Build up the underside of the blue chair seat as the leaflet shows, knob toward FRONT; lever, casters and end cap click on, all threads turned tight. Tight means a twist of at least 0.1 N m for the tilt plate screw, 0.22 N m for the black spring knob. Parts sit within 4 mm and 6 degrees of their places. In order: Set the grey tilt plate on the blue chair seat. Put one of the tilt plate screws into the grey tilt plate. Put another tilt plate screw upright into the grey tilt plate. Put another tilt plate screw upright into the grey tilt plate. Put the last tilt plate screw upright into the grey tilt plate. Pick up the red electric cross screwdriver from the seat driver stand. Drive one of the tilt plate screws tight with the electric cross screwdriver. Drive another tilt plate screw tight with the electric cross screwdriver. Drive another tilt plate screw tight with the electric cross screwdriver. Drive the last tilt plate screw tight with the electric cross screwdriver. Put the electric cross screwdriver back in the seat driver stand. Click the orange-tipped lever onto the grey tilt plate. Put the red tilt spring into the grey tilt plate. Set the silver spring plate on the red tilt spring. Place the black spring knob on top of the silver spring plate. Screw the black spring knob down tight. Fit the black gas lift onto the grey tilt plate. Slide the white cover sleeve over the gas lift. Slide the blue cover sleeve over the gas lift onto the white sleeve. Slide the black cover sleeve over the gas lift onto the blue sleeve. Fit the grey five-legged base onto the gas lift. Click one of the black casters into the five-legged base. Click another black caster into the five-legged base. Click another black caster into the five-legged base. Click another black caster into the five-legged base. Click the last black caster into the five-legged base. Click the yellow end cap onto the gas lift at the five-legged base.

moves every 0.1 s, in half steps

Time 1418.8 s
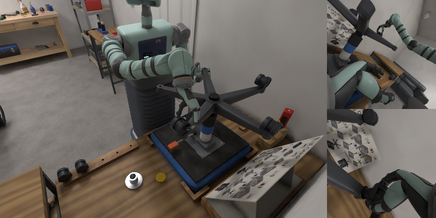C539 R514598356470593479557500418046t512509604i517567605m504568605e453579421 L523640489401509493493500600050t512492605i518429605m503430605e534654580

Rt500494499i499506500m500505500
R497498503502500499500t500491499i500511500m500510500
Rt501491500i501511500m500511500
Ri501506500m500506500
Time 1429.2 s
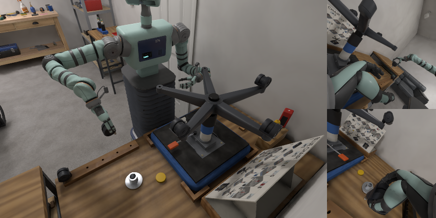C539 R436636393513599510553502415043t513511604i518566605m504567605e358587453 L522640489401509493493500600050t512492605i518429605m503430605e534654580

R570422531503500497500
R570424531
R570426531502498499500
R571426533502498499500
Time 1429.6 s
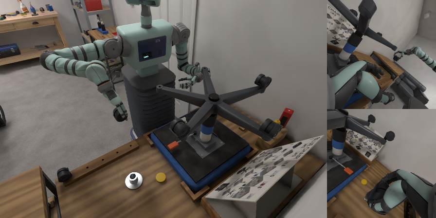C539 R451620400514598512553503415043t513511604i518566605m504567605e363578445 L522640489401509493493500600050t512492605i518429605m503430605e534654580

R571424535503498497500
R571424533
R573426532
R575428534502498499500
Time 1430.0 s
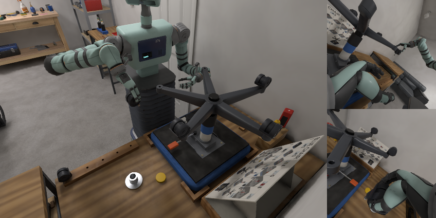C539 R467604407514598514553504416043t513511604i518566605m504567605e375579434 L522640489401509493493500600050t512492605i518429605m503430605e534654580

R576430537504498499500
R576430537
R576432537501500498500e589476453
R579436541503498497500
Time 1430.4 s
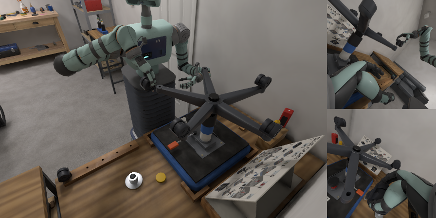C539 R482592414514598516554506416043t513511604i518566605m504567605e393574422 L522640489401509493493500600050t512492605i518429605m503430605e534654580

R581442540
R582446542502500499500
R585452545504500499500
R585458547504498499500e597466492
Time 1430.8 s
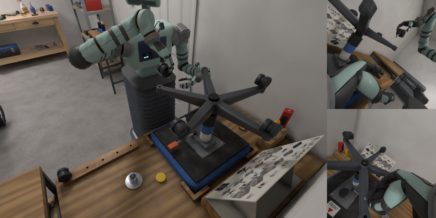C539 R500580423514597519554508416043t513511604i518566605m504567605e414564417 L523640489401509493493500600050t512492605i518429605m503430605e534654580

R586468549e599476498
R586476551504498499500
R585484554
R584494558504500499500
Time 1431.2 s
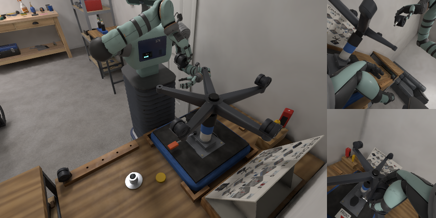C539 R522576436513597522555511417043t513511604i518566605m504567605e436557419 L523640489401509493493500600050t512492605i518429605m503430605e534654580

R581502561504500499500
R577508564504498499500e585502525
R575516569504498499500
R571522570504498499500
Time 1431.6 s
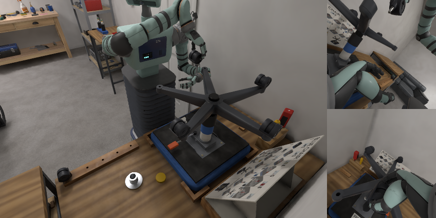C539 R538578449512596524556514418043t513511604i518566605m504567605e456555426 L523640489401509493493500600050t512492605i518429605m503430605e534654580

R567524571
R561526571504500499500
R546520556
R528512536e532514520
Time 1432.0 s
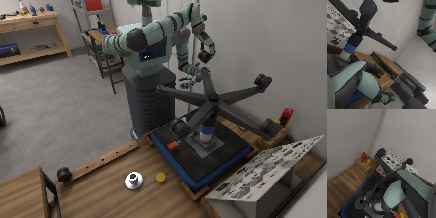C539 R552584465511596526556516418043t513511604i518566605m504567605e470555435 L523640489401509493493500600050t512492605i518429605m503430605e534654580

R511504518501498498500
R499500504
Rt501522496i499486498m500493499
hold
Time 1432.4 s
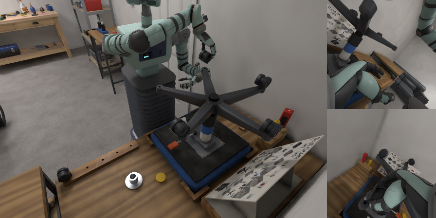C539 R553585466511596527556516419043t513511604i518566605m504567605e472557436 L523640489401509493493500600050t512492605i518429605m503430605e534654580

hold
hold
R496496501
R494496500
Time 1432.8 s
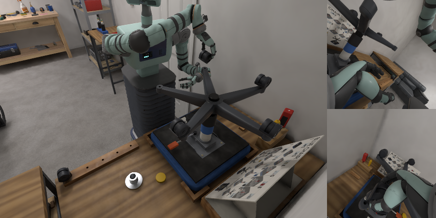C539 R553585466512596527557516419043t513511604i518566605m504567605e472557436 L523640489401509493493500600050t512492605i518429605m503430605e534654580

hold
hold
hold
R492510502496500507500
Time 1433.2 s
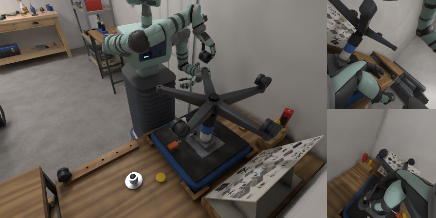C539 R553585466511596526556516419043t513511604i518566605m504567605e472557436 L523640489401509493493500600050t512492605i518429605m503430605e534654580

R490522503491498513500
R493520504
R495516503
R496512501
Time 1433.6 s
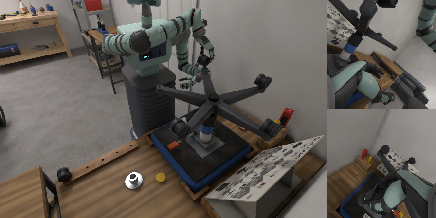C539 R552591466506597523556516419043t513511604i518566605m504567605e473557436 L523640489401509493493500600050t512492605i518429605m503430605e534654580

R498508499
R498506499
R496502499498500501500
R497498503492500500500
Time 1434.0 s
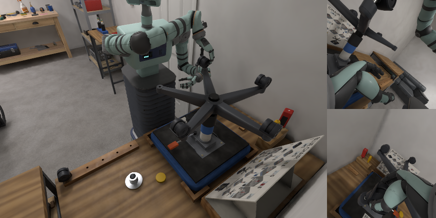C539 R552592466506597522556515419043t513511604i518566605m504567605e473558436 L523640489401509493493500600050t512492605i518429605m503430605e534654580

R498496507485500500500
R497498511482500501500
R497500513482500501500
R497504513484500500500
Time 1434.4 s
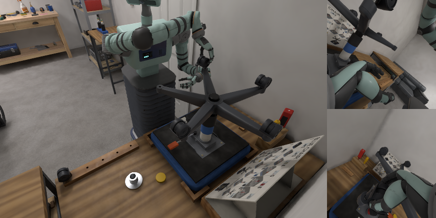C539 R552593468505599509556504417043t513511604i518566605m504567605e475555439 L523640489401509493493500600050t512492605i518429605m503430605e534654580

R497506511487500499500
R496500507492500500500
hold
hold
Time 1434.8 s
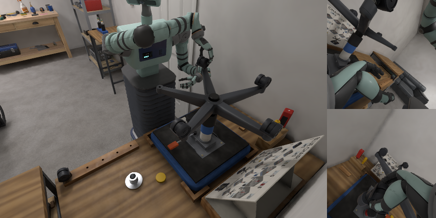C539 R552594469505600504556500417043t513511604i518566605m504567605e476553441 L523640489401509493493500600050t512492605i518429605m503430605e534654580

hold
R496502501498502494500t501526494i499484496m500492498
R497510503499504490500t502534490i499478494m500488497
R498520509500504492500t502535489i499477494e505524495
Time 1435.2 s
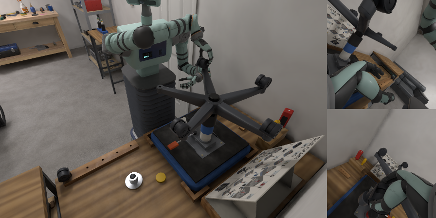C539 R552596469510599503555497416042t512511604i517566605m503566605e476554441 L523640489401509493493500600050t512492605i518429605m503430605e534654580

R497528513t503537489i500476494m501487497e510526499
R497532513t503536488e509518502
R498532509
R498530507
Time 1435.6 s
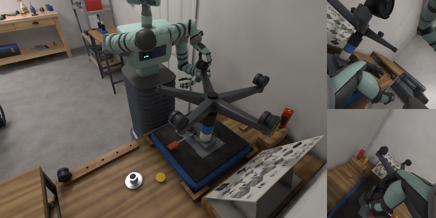C539 R552602473511599503554496416042t514509604i518564605m505564605e478558441 L523640490401509493492500600050t512492605i518429605m503430605e534654580

R497530505
R499530502i499479494m499491498
R499526498t502539488i499479494m499489497
R499524496
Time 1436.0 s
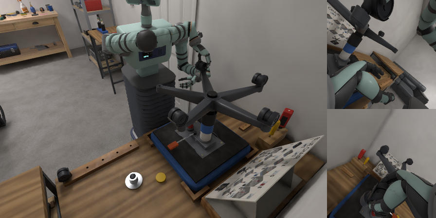C539 R552604475512599503554496416042t514509604i518563605m504563604e479559442 L522640490401509493493500600050t512492605i518429605m503430605e534654580

hold
hold
R498506486501500504500
R498490478502500506500
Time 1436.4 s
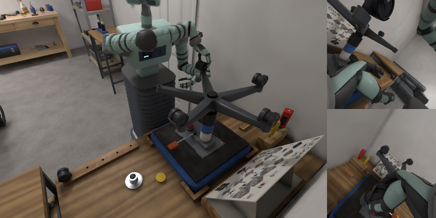C539 R552603474511599503555496416042t514508604i518562605m504563604e479558442 L523640490401509493493500600050t512492605i518429605m503430605e534654580

R499478473
R498472476
R495476483
R495480489
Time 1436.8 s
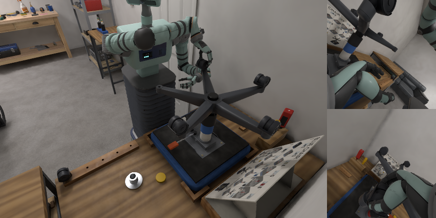C539 R552598470509600503555498416042t513509604i518563605m504564605e477556441 L523640489401509493493500600050t512492605i518429605m503430605e534654580

R497488495
hold
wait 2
Rt501520497i500488498m500494498
Rt500499500i500499500m500499500
